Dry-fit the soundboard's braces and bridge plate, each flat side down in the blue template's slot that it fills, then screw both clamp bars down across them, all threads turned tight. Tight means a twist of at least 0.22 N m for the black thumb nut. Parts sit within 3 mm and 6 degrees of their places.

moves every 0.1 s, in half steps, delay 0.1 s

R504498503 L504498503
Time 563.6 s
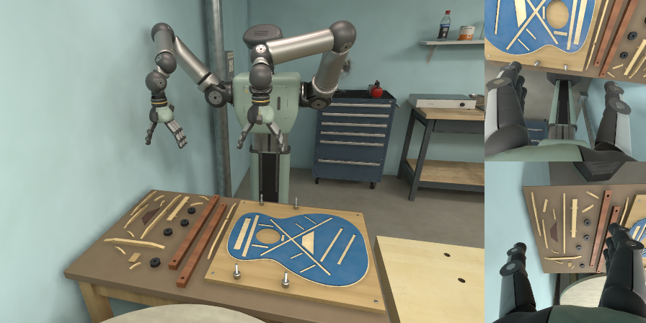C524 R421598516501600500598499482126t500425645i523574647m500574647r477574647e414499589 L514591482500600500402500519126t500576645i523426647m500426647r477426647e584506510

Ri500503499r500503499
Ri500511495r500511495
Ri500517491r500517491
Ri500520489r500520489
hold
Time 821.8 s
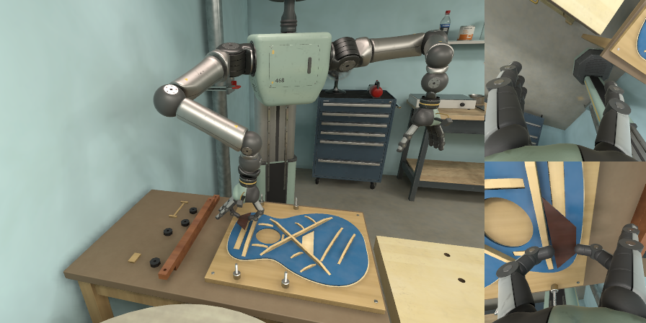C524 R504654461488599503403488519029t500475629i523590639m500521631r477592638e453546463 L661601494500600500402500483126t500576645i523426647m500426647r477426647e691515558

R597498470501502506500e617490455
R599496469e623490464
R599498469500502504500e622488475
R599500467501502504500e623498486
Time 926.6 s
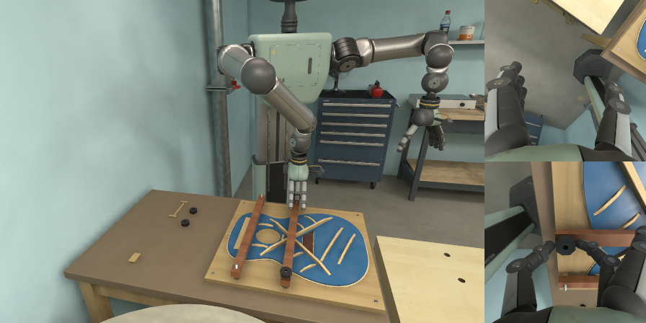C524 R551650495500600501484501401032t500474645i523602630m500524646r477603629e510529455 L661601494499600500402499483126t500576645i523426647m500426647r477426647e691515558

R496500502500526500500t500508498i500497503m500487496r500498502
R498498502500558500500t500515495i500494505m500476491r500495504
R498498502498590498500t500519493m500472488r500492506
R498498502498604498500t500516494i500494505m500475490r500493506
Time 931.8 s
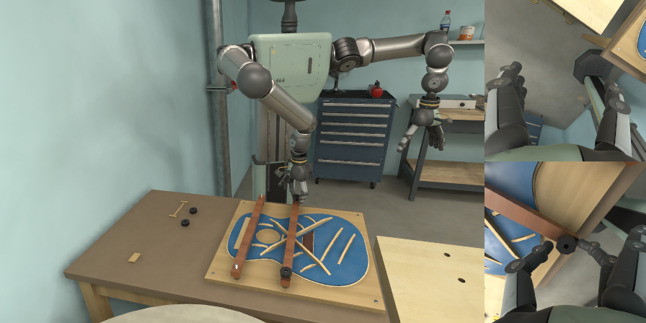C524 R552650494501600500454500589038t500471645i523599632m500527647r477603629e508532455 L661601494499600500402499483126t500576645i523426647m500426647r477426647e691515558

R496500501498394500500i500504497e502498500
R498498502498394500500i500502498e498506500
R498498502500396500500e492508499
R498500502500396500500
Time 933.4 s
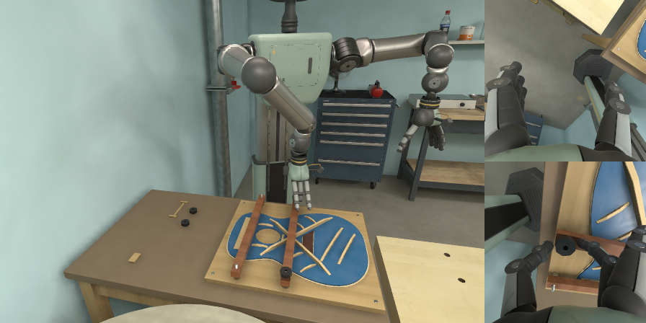C524 R551651495501600501507501400038t500471645i523601631m500527647r477603629e511528455 L661601494499600500402499482126t500576645i523426647m500426647r477426647e691515558

Rt500503500i500502498m500496500
R496500502498502500500t500505500m500495500
R498500502498506502500m500495500
R498500502500510502500i500502498m500495499
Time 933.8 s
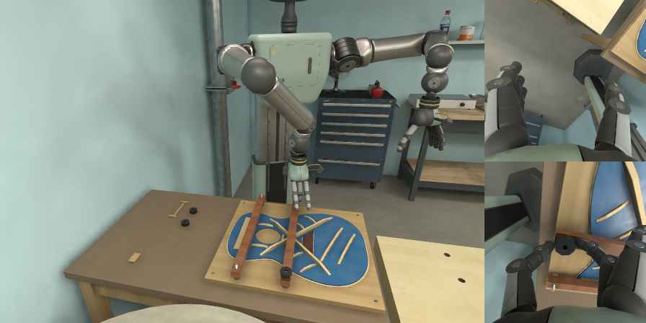C524 R551651495500600500505500400031t500475645i523600631m500523647r477603629e511529455 L661601494499600500402499483126t500576645i523426647m500426647r477426647e691515558

R498498502500514500500t500509497i500500499m500486495r500496504
R496498502500526498500t500513496i500496503m500480493r500494505
R496500502500558498500t500511496i500494505m500483494r500494505
R496498502500588500500t500510497i500494504m500484495r500494505
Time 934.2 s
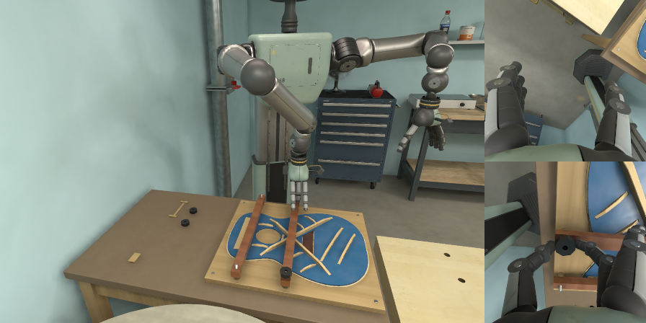C524 R551651495500600500488500401026t500477644i523595635m500521646r477599632e510530455 L661601494499600500402499483126t500576645i523426647m500426647r477426647e691515558

R496498502500602500500t500509498i500496503m500486496r500494505
R496498502500606500500t500508498i500497502m500487496r500493505
R496498502498604500500t500507498i500495503m500488496r500494505
R496500502498606500500t500506498i500497502m500490497
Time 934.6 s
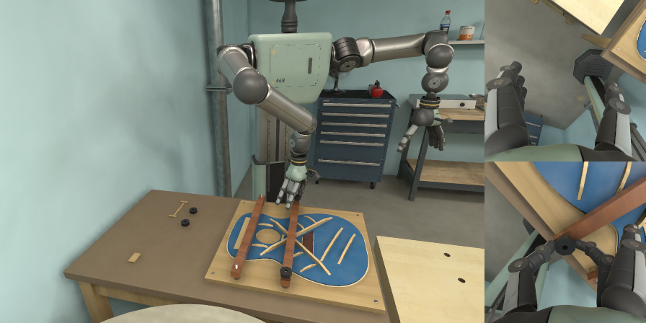C524 R551651495500600501423501436026t500477645i523591639m500521646r477592638e504536455 L661601494499600500402499483126t500576645i523426647m500426647r477426647e691515558

R496500502500604498500t500505499i500498501m500492498r500497502
R496498502500606498500t500504499i500498501m500493498r500499500
R498498502498604500500i500500499m500494498r500503498e490522503
R498500502498604500500t500504499i500500499m500495499r500505496
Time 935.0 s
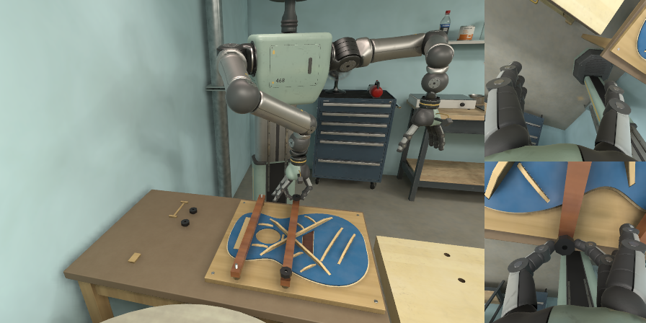C524 R551651495501600500400501509027t500476645i523587641m500521646r477586642e499542455 L661601494499600500402499483126t500576645i523426647m500426647r477426647e691515558

R498500502500604500500i500500499m500496499r500507495
R498498502500606500500t500503499i500501499r500506496
R496500502498604500500i500502499
R496500501498606500500i500503499r500506496e491520505
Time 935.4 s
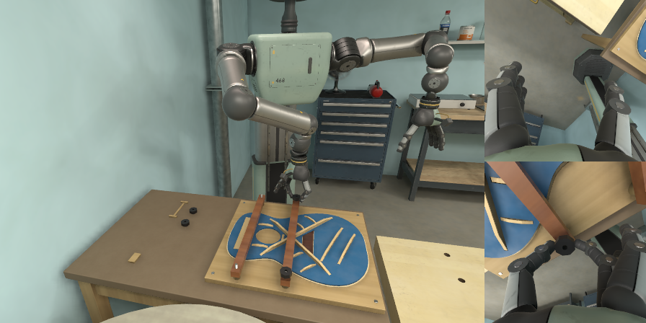C524 R551651495500600500443500582028t500476645i523587640m500521647r477591638e496549457 L661601494499600500402499483126t500576645i523426647m500426647r477426647e691515558

R498498500500606500500i500503499e500498500
R498498500500604500500t500504499i500501500m500495499e500496498
R498498500498604500500t500505498i500498501m500494498e500502500
R498498500498606500500t500505499i500499501m500493498r500499500e502496498
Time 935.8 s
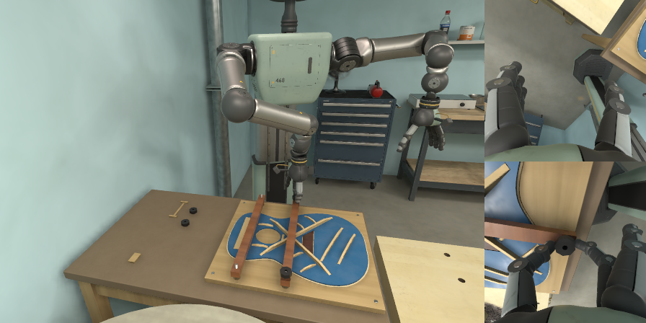C524 R551651495500600501508499600028t500476645i523590639m500522647r477595636e495550457 L661601494499600500402499483126t500576645i523426647m500426647r477426647e691515558

R498498500498606498500i500499500r500499501e500498500
R498498500498606498500i500498501r500498502e500496498
R498498500500604500500i500499500r500495503e500496498
R498498500500606500500i500498501m500493498r500498501
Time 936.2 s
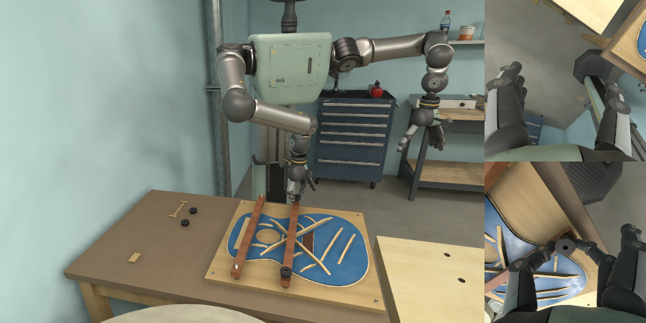C524 R551651494500600500576500565027t500477645i523587640m500522647r477594637e495550457 L661601494499600500402499483126t500576645i523426647m500426647r477426647e691515558

R498500500500606500500t500503499i500500499m500494498e496502501
R496500502498604500500i500502499m500495499r500499500e502496498
R496500502498606500500t500502499i500504498m500496499r500499500
R496500502500604498500i500505497r500501500e496502501
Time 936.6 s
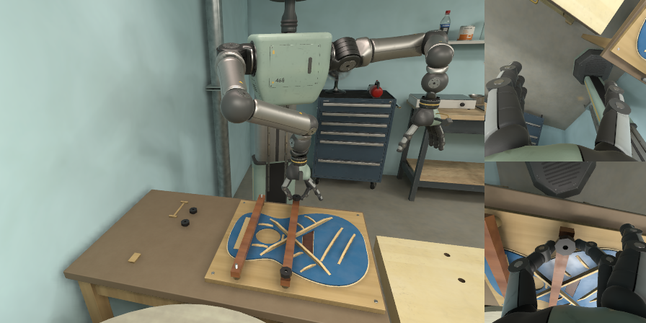C524 R551651495500600501600500492028t500477645i523588640m500522647r477590638e495550457 L661601494499600500402499483126t500576645i523426647m500426647r477426647e691515558

R496500502500606498500m500495499r500502499e502492498
R496500502500598500500t500504499i500501499m500493498
R496500502500562500500t500505499i500498502m500490498
R496500502500524500500i500494504m500490497r500497502
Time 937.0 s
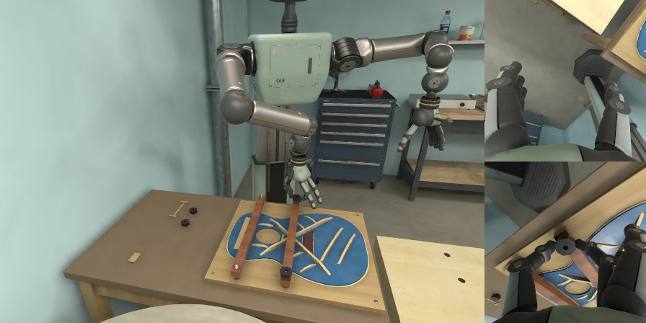C524 R551651495501600501569500428028t500477645i523591638m500522647r477592638e494551457 L661601494499600500402499483126t500576645i523426647m500426647r477426647e691515558

Ri500493504r500494503
Ri500496502m500491498r500494504
Rt500503499m500494498r500497502
R496498500500496500500t500501500i500502499m500498500r500502499
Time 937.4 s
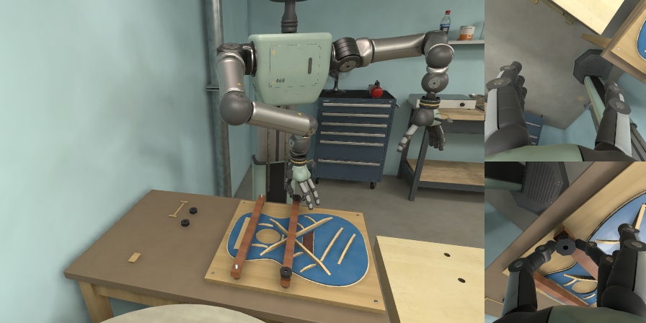C524 R551651495501600501566500425027t500477645i523585641m500522647r477587641e493552457 L661601494499600500402499483126t500576645i523426647m500426647r477426647e691515558

R498498500500494500500t500499500i500503499m500501500r500504498
R498498500500486500500
R498498500500472500500t500499500m500501500
R498498500500440498500t500499500m500501500e510482497
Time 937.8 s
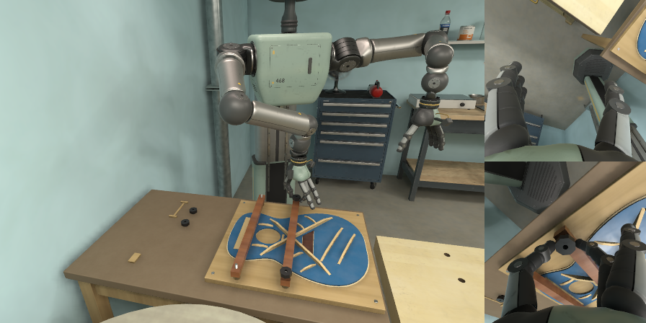C524 R551651494500600501572500430030t500476645i523589640m500524647r477591639e494551457 L661601494499600500402499483126t500576645i523426647m500426647r477426647e691515558

R500498502500412498500t500497500m500503500r500501499
R500498502500398500500t500495500m500504500r500500499
R500498500500396500500t500495500r500501499e519472494
R498498500500394500500t500497500i500503498r500503498
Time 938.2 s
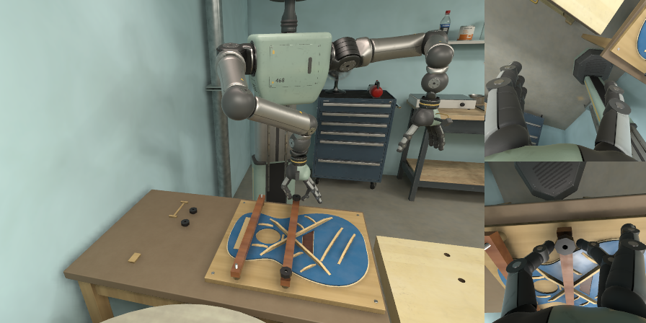C524 R551651494501600501599500488036t500473645i523589640m500526647r477590639e496548456 L661601494499600500402499483126t500576645i523426647m500426647r477426647e691515558

R498498500500396500500t500499500i500507495r500507495
R498498500500394500500i500511492r500508494e522470497
R498498502500394500500i500510492r500508494
R498498502500394500500r500506495
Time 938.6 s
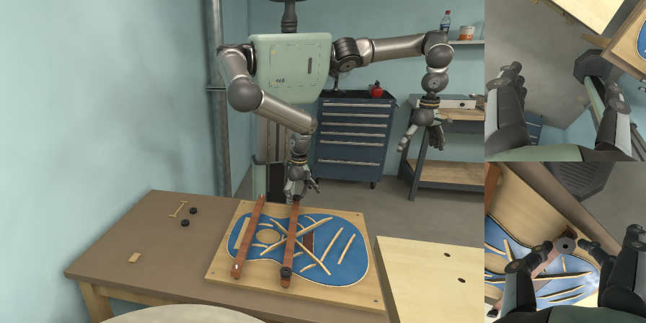C524 R552651494500600501579499561039t500471645i523596635m500528647r477597634e500541455 L661601494499600500402499483126t500576645i523426647m500426647r477426647e691515558

R498500502500396500500i500505496e524470499
R498498502500396500500r500502498
R498498500500396500500i500502498
R498498502500396500500r500503497
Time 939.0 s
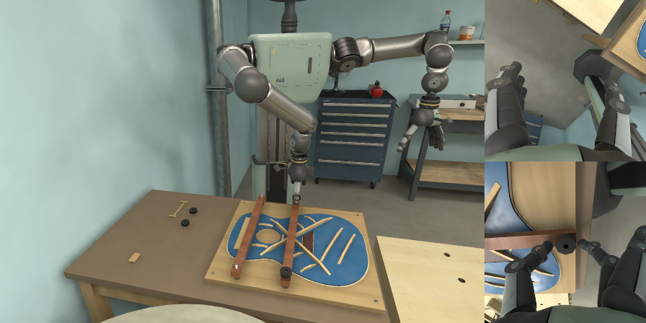C524 R552651494500600500512499599039t500471645i523602630m500528647r477600631e505535455 L661601494499600500402499483126t500576645i523426647m500426647r477426647e691515558

R498500502500398500500e510490501
R498500500500396500500i500503497
R496500501500396500500e494504499
R496498502500396500500
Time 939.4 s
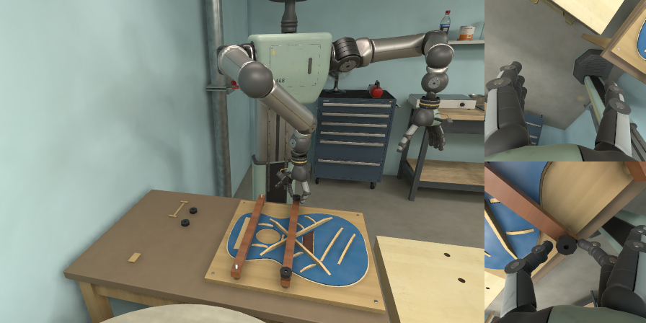C524 R551651494500600500432500573039t500471645i523600632m500528647r477600631e508532455 L661601494499600500402499483126t500576645i523426647m500426647r477426647e691515558

R496500502500396500500e498504500
R498498502498396500500e502500500
R498498502500396500500e492508499
R498498502500396500500e496500499
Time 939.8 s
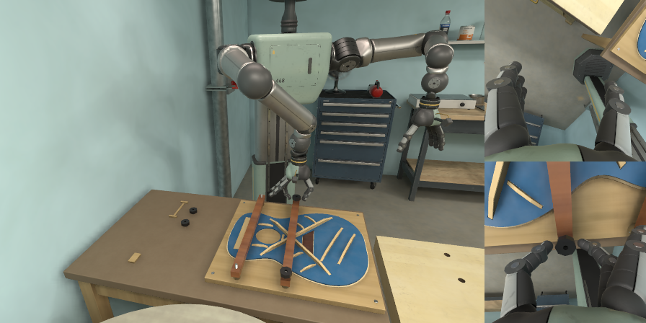C524 R551651494500600500401500514039t500471645i523600632m500528647r477600631e508532455 L661601494499600500402499483126t500576645i523426647m500426647r477426647e691515558

R496500502500396500500e504496501
R498500502500396500500e498500498
R498500502500396500500
R498500502500398500500e500500500
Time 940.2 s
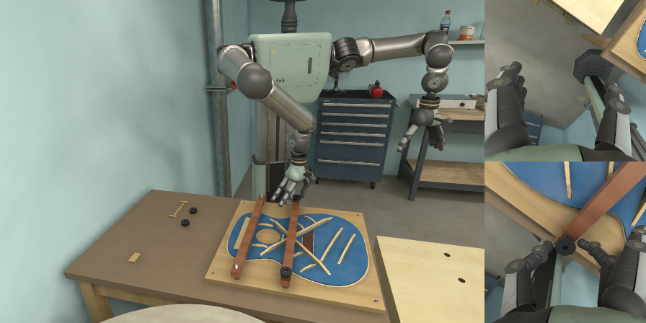C524 R551651495501600500420501440039t500471645i523600631m500528647r477600631e508532455 L661601494499600500402499483126t500576645i523426647m500426647r477426647e691515558

R498498502500396500500e500498500
R496498502500394500500
R498498500500400500500
R498498502500438500500
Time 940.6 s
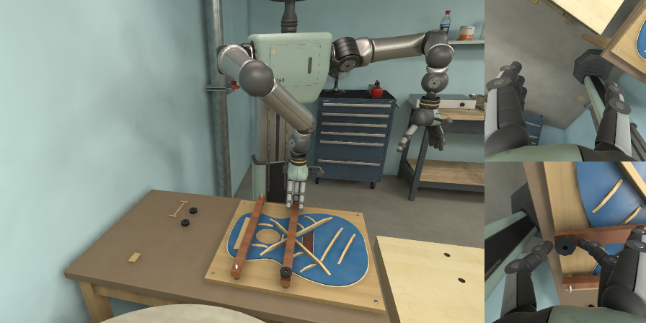C524 R551651495501600501493501400039t500471645i523600631m500528647r477600631e510529455 L661601494499600500402499483126t500576645i523426647m500426647r477426647e691514558

R498498502
R496500501500498500500
R496500501
Rt500502500i500503498m500497500r500502498
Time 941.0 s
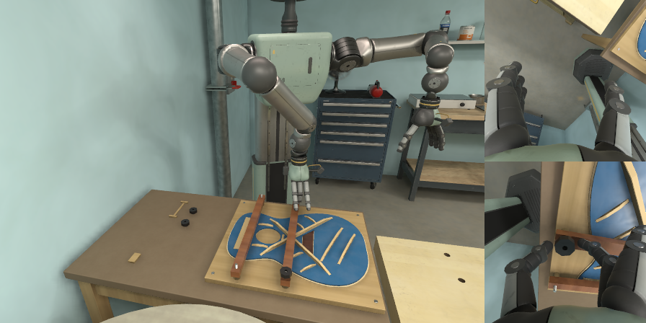C524 R551651495501600501503501400039t500471645i523600631m500528647r477600631e511528455 L661601494499600500402499483126t500576645i523426647m500426647r477426647e691514558

Rt500505500m500494500
R498500502500502500500t500505500
R496500502500506500500t500501500m500498500
R496500502500510500500t500507498i500499501m500490497r500502498
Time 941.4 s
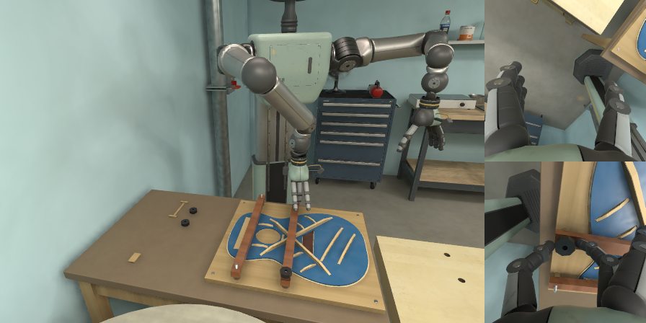C524 R551651495501600501501501400031t500474645i523602629m500523647r477600632e511528455 L661601494499600500402499483126t500576645i523426647m500426647r477426647e691514558

R496498502500514500500t500512497i500494505m500482494r500498501
R498498502500526500500t500512496r500495504
R498498502500556500500t500510497i500494505r500494505
R498498502498586500500t500508498i500494505m500487496r500495503
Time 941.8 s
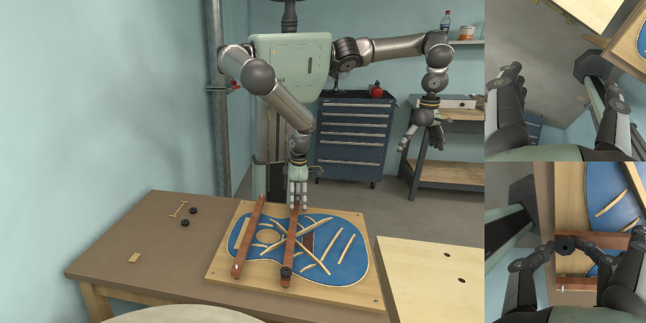C524 R551651495500600501485501401026t500477644i523598633m500521646r477594636e510529455 L661601494499600500402499483126t500576645i523426647m500426647r477426647e691514558

R498498502498602500500t500506498i500493505m500489496r500497502
R498498502500604498500t500505499i500493505m500491497r500498502
R498500502500604498500t500504499i500494504m500492498r500495503
R496498502500604500500i500495503m500493498r500498501e482524500
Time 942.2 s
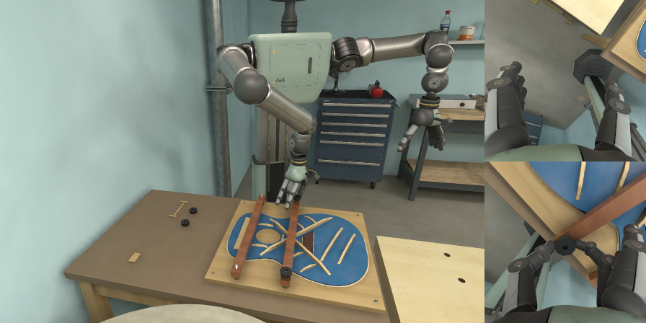C524 R551651495501600501422501438027t500476645i523590639m500521646r477591639e505536455 L661601494499600500402499483126t500576645i523426647m500426647r477426647e691514558

R498498502498606500500i500497502r500501499
R498500502498604500500t500504499r500507496
R498500502500604500500m500494498
R496498501500604500500i500501499r500507495
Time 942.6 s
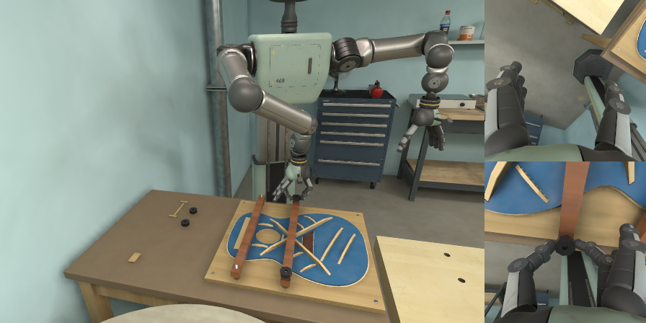C524 R551651495500600500401500510027t500476645i523587641m500521647r477588641e501542455 L661601494499600500402499483126t500576645i523426647m500426647r477426647e691515558

R496498501498604500500
R498500500498602500500m500493498r500500499
R498500500498606500500i500499500r500498501e486520504
R496498500498606498500i500498501r500496502
